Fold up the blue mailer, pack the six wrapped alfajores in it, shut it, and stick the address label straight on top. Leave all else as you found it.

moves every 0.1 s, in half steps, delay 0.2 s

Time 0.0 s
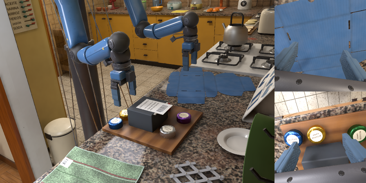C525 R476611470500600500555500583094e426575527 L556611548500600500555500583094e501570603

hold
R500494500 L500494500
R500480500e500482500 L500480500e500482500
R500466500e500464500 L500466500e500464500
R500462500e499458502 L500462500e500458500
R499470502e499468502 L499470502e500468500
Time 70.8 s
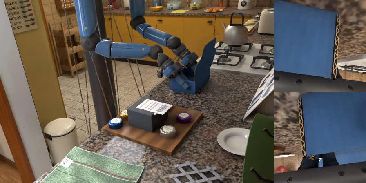C525 R549625520562566458556500583015e435568548 L576628561561568459555500583013e494568646

R499504493
R499502493497502505500
R499500493
R500498496498502504493
R500498496498502504494
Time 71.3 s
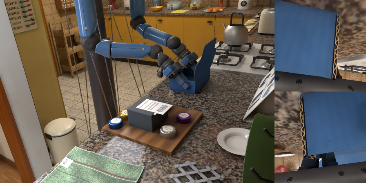C525 R549625519562566457556501583013e435568548 L576628561561568459555500583013e494568646

R500502496498502504494
hold
R500502496500502504500
hold
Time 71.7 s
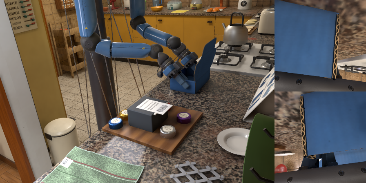C525 R549624519561566456556503583013e435568548 L576628561561568459556501583013e494568646

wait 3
R500506496500502504508
hold
R500508496
R500510496
R502510496499502502500
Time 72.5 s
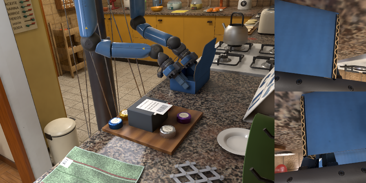C525 R549625519561566456556503583013e435568548 L576628561561568459555500583013e494568646

R502514496
R502516496
R502518496
R502520496500502500508
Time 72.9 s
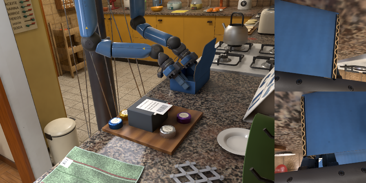C525 R549625519560567456556504582014e436568548 L576628561561568459555500583013e494568646

R500524496502502501500
R500530496504502502500
R502528496503502499500
R502526496
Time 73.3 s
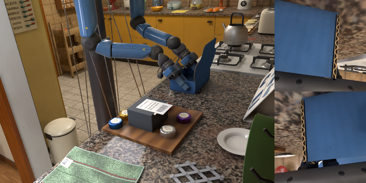C525 R549627519560567457556502583015e436568548 L576628561561568459555500583013e494568646

R500530496501502498500
R500530496
hold
R501528494
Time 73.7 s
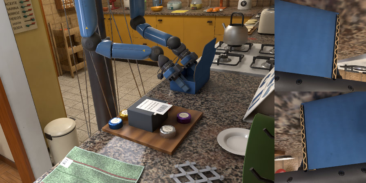C525 R549628519560568459556500583014e437568548 L576628561561568459555500583013e494568645

R501528494498504495510
hold
R501528494496502496500
hold
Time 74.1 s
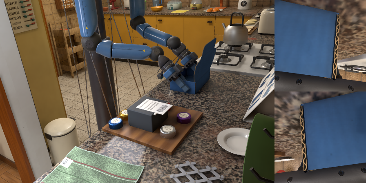C525 R549628520560569460556499583014e437568548 L576628561561568460555500583013e494568645

R501528494
hold
hold
hold
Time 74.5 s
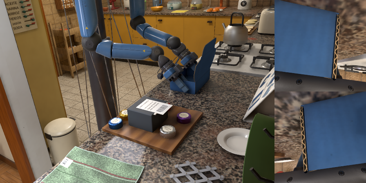C525 R549629520560570461555499583024e437568548 L576628561561568460555500583013e494568645

R502526492
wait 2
R500514491492506494510 L505510498497502496521
R500500491 L510506494497504496500
R502490492 L511496492
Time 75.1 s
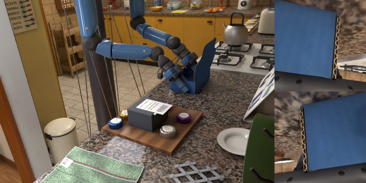C525 R549629520560570461555499583024e437568548 L576628561561568459555500583013e494568645

R503480495 L509484496497502496500
R502460496 L505462498
R501442498 L500446500
R499436502 L498436499
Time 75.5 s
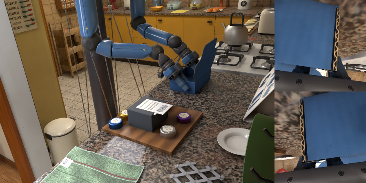C525 R549626519560568458557500582024e436568548 L578626560561568458557500582034e494568646

R496438500 L499438502500504500510
R481462488 L504460506496518500500
R466488478502500501500 L510484512490532502500
R456502476502502501500 L512494515490538502500
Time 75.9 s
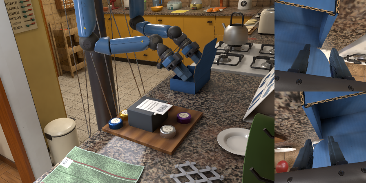C525 R548613519561567458557500582034e433568548 L578614560560567457558500581045e492567647

R446504473506506505538 L512494517488540501500
R432504466513514513500 L510494516488542501500
R421506462519520521500 L512492515487544500500
R410508457525524526500 L514490516487552500500
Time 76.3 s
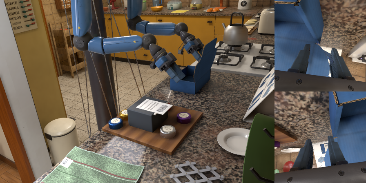C525 R537612513557571459560499580034e426567550 L580611564542563435580507560044e488567646

R391508449531528531500 L520488517484562501500
R380506446533530532500 L527486518481568502500
R383506447529528531500 L530484515479570501500
R404504456521520524500 L529484513481570502500
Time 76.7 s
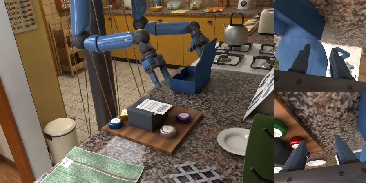C525 R519613504537586465572497569060e423566555 L583609567516556419595512527044e497568638

R430502465 L529486510484566501500
R450502475 L529486510486558502500
R471500486 L535484511490540502500
R489500495 L542486510496522500500
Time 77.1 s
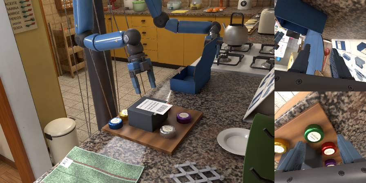C525 R497614493519595475581499558072e426566560 L590605571468542415595512470044e528564633

L529492506500510500500
hold
hold
hold
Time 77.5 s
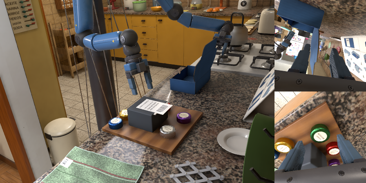C525 R494614492518595475581500558072e426566562 L597602573454538420589511455044e549553631

hold
hold
L499500502
L496500503
hold
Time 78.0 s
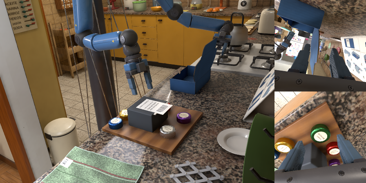C525 R494614492518595475582500558072e426566562 L597602572455539420589511455044e549554630

hold
hold
R505530491
R511558483500500500497
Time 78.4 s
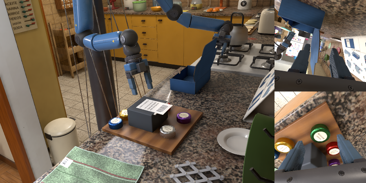C525 R494614492518595475582500558072e426566562 L597603573455539420589512455044e548554631

R511562483
R509550487
R505528494500502500497
hold
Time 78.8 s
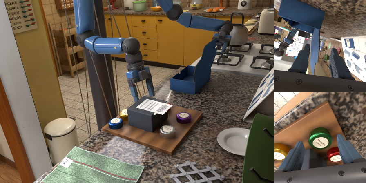C525 R496624490518595475582500558069e428566560 L597603573455539420589511455044e548554631

R499498502500500500497
hold
R498500499500500500497
hold
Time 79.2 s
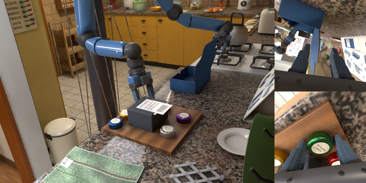C525 R497627489518595475582500557063e429567559 L597603573455539420589512455044e548554631

R500500500500500500497
hold
R500500500500500500497
hold
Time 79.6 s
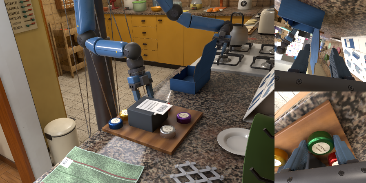C525 R497627489518595475582500557057e429567559 L597603573455539420589512455044e548554631

R500500500500500500497
hold
hold
hold
hold
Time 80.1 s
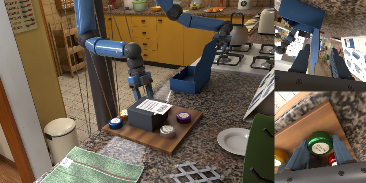C525 R497627489517595475582500557053e429567559 L597603573455539420589512455044e548554631

R500462500
R504424504500498500500
R531418523500492500500
R562430545500486500500
R589458563500482500500
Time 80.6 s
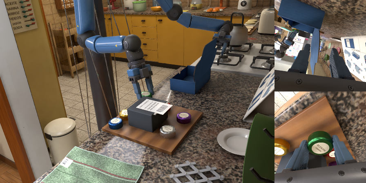C525 R497619489518595475582500558053e429567559 L597603573455539420589512455044e548554631

R606488574500480500500
R613502578503478499500
R614502580503476499500
R613500582501476498500
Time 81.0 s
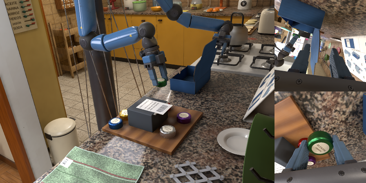C525 R518610504521595477572501569053e433568552 L597603573455539420589511455044e548554631

R610500580501478498500
R603500575501484498500
R594500568500490500500
R576500554502494501500
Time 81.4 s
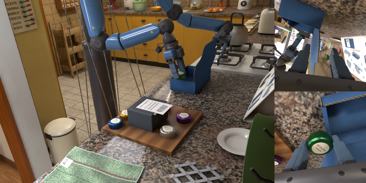C525 R542610521525595481560500580053e447568546 L597603573455539420589512455044e548554631

R556500540
R529500522501498498500
hold
hold
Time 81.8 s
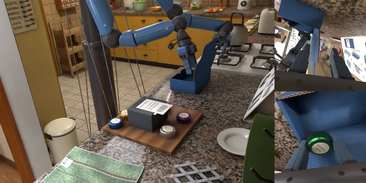C525 R557610531525595482557500582053e462566546 L597603573455539420589512455044e548554631

hold
hold
hold
hold
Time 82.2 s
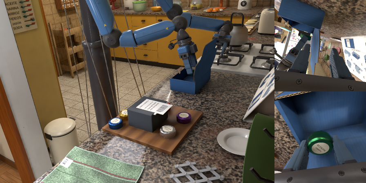C525 R557610532525595482557500582053e463565546 L597603573455539420589511455044e548554631

R501498503
R499498502
hold
hold
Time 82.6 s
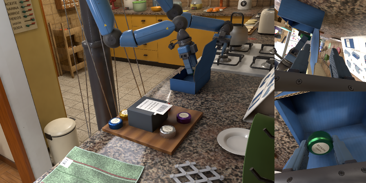C525 R557610532525595482557500582053e463565546 L597603573455539420589512455044e548554631

hold
R500528500
R500558500
R499570502
R499566502
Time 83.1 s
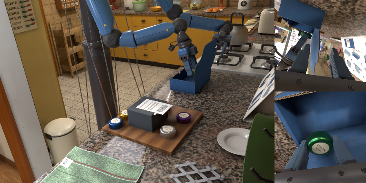C525 R557615532525595482557500582053e462565546 L597603573455539420589512455044e548554631

R500554500
R500540500
R500520500
R498504499500500500510
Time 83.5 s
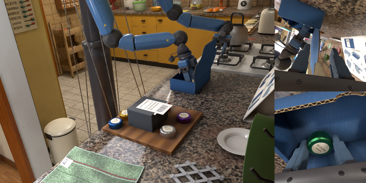C525 R557628532525595482557500582053e462566546 L597603573455539420589512455044e548554631

hold
hold
R499500502
hold
hold
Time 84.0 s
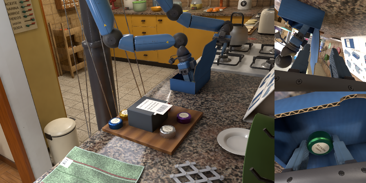C525 R557630532525595482557500582053e462565546 L597603573455539420589512455044e548554631

hold
hold
R500458500
R499416497500504500500
R490390488500518500500
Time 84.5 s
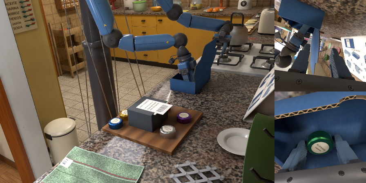C525 R557630532525595482557500582063e462566546 L597603573455539420589512455044e548554631

R476384472500534500509
R448420435500546500500
R421466404500552500500
R406492389499556502500
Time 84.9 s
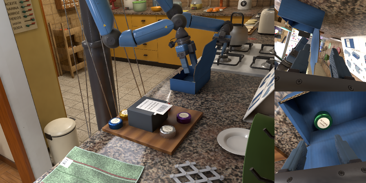C525 R554608529523595479567500574063e462566546 L597603573455539420589512455044e548554631

R401498385499556502500
R401498385500556500500
R403502390499554502500
R412512399499544502500
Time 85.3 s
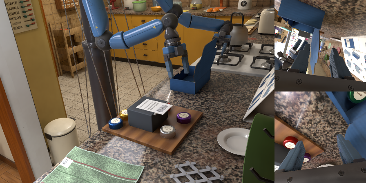C525 R533604503512595472593499537072e453567544 L597603573455539420589511455044e548554631

R425522413499530502500
R453540447
R479552480497504501500
R493536496
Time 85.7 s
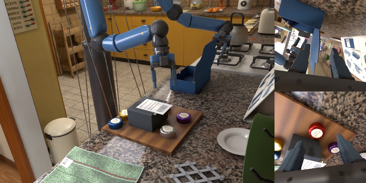C525 R516607483503595470600500510072e448568543 L597603573455539420589512455044e548554631

R500512500
hold
hold
R499530488
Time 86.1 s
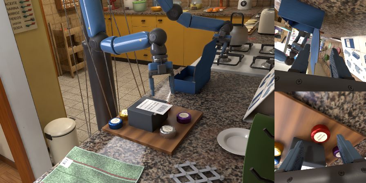C525 R515614482503595469600500509072e447568544 L597603573455539420589512455044e548554631

R500558478500500500497
R502560479
R502548483
R500528491
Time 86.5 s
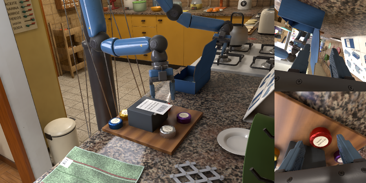C525 R515622479502595469600500509072e447568543 L597603573455539420589511455044e548554631

R498508499500500500497
hold
R499498502501500498497
R500500500
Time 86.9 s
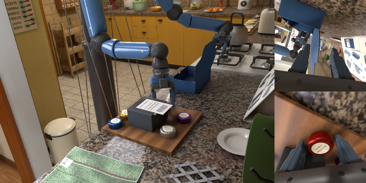C525 R515627477502595469600500509066e449568542 L597603573455539420589512455044e548554631

R500500500500500500497
R500500500
R500500500500500500497
hold
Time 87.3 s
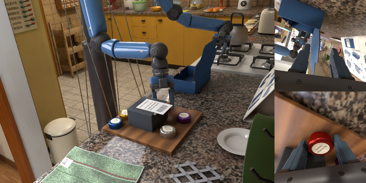C525 R515627478503595470600500509060e448568542 L597603573455539420589512455044e548554631

R500498500500500500497
hold
R500500500500500500497
hold
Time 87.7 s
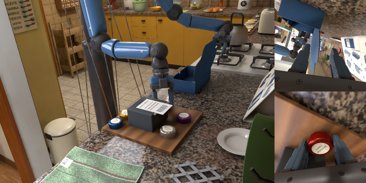C525 R515627478503595470600500509055e448568542 L597603573455539420589512455044e548554631

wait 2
R500454500
R505414507500498500500
R534414544500482500500
R563438584500466500500
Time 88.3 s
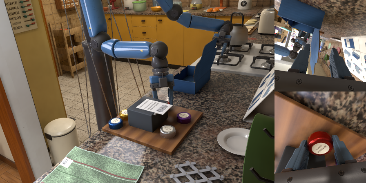C525 R515623477503595470600500509053e448568542 L597603573455539420589512455044e548554631

R583466610500454500500
R593490621500448500500
R596500625500446500500
R596502625500444500500
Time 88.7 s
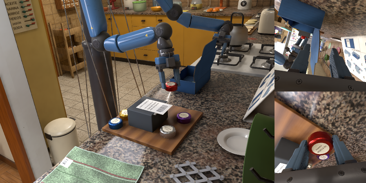C525 R527610493510595471595500531053e450568543 L597603573455539420589511455044e548554631

R595502627503444499500
R594500628503446499500
R589500621501458498500
R582500613501470498500
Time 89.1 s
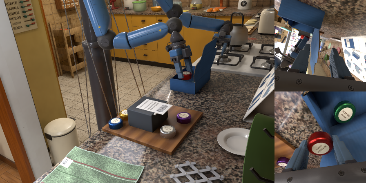C525 R545610517519595475578501562053e458567545 L597603573455539420589512455044e548554631

R566498592502484501500
R547498566
R525500535
hold
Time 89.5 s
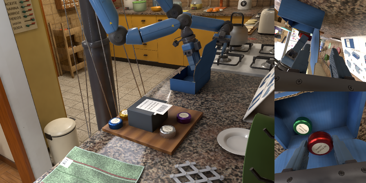C525 R565610544525595482558501582053e471563550 L597603573455539420589512455044e548554631

R500498500
hold
R500498500501500498500
hold
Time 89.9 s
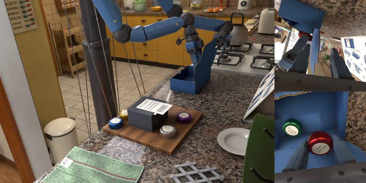C525 R568610548525595482557500582053e474562551 L597603573455539420589512455044e548554631

R500516500
R500544500
R497564501
R497568501
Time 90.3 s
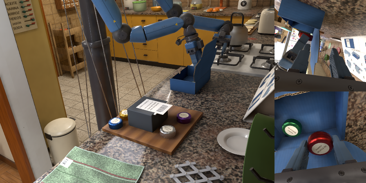C525 R568610548526595483557499582053e474562551 L597603573455539420589512455044e548554631

R500560500
R500548500
R500530500
hold
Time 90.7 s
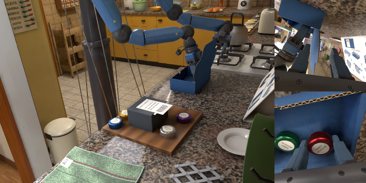C525 R568624548525595483558500582053e474562551 L597603573455539420589512455044e548554631

R500500500500500500510
hold
hold
hold
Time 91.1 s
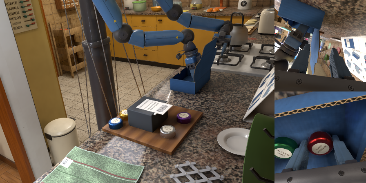C525 R568630548525595483557500582053e475561551 L597603573455539420589512455044e548554631

hold
hold
hold
hold
R500458500
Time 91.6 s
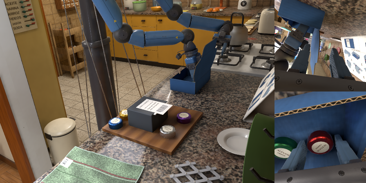C525 R568630548525595483557500582063e475561551 L597603573455539420589512455044e548554631

R496414496
R479398476500496500500
R456406451500492500509
R431442420500488500500
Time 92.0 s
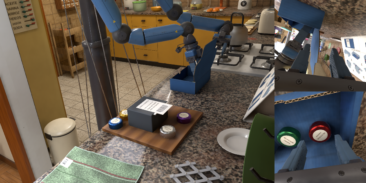C525 R568621548525595483557500582063e473562551 L597603573455539420589512455044e548554631

R413480398500486500500
R404498389499484502500
R406500385499484502500
R422500380500484500500
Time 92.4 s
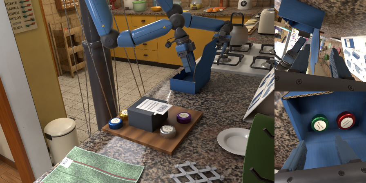C525 R552608529527595486549499587068e460566546 L597603573455539420589512455044e548554631

R437500372498484499500
R457500364497484501500
R469502358499484502500
R473502354499484502500
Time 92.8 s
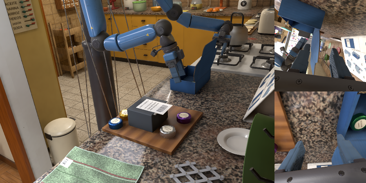C525 R537608506529595489539499592072e449568544 L597602573455539420589511455044e548554631

R475500355497486501500
R476500362498490499500
R477504376
R483520415
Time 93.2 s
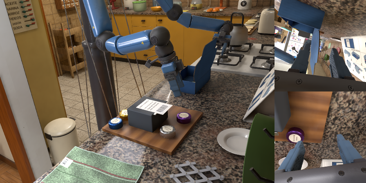C525 R531608471530595493527499596072e456566533 L597603573455539420589512455044e548554631

R491534455
R497526483
R500508496
hold
